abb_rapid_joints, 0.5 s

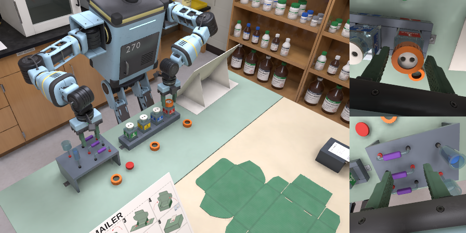R joints 97 79 -82 91 88 -91 13, 427 -539 205, 0 -1 -100, -2 -100 1, 50. L joints 110 0 -113 94 -84 66 84, 381 -61 114, 0 -1 -100, 12 99 -1, 58. Torso joints 492. Base. Camera 1244 -887 1044, -53 54 -65, 70 71 2
T_ROB_R: MoveAbsJ [96.9,78.6,-82.1,90.7,88.4,-91.5,12.9], vmax, fine, tool0;
T_ROB_R: g_MoveTo 50.1;
T_ROB_L: MoveAbsJ [110.2,-0.1,-113.1,93.6,-84.3,66.3,84.3], vmax, fine, tool0;
T_ROB_L: g_MoveTo 58.3;
Set_torso [492.1];
Set_base [0.0,0.0,0.0];

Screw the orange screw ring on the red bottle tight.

T_ROB_R: MoveAbsJ [97.0,78.7,-82.1,90.7,88.4,-91.5,12.9], vmax, fine, tool0;
T_ROB_L: MoveAbsJ [110.4,-0.1,-113.3,93.7,-84.2,66.0,97.0], vmax, fine, tool0;
T_ROB_L: g_MoveTo 36.2;
Set_base [0.2,0.1,0.0];
